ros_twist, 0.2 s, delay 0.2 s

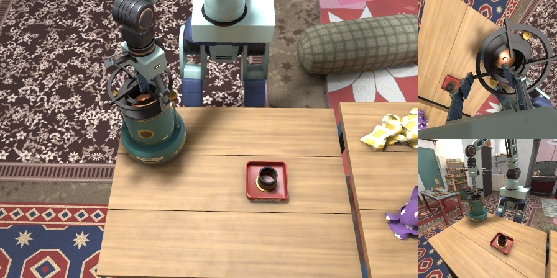R 410 -184 310, 0 1 -100, -70 -72 0, 79. Base. Camera 1042 11 1134, -51 -4 -86, -4 100 -3

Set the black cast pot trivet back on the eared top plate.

twist: {linear: {x: 0.004, y: 0.000, z: -0.012}, angular: {x: 0.00, y: 0.00, z: 0.00}}
gripper: {position: 0.069}
cmd_vel: {linear: {x: 0.000, y: 0.000}, angular: {z: 0.00}}
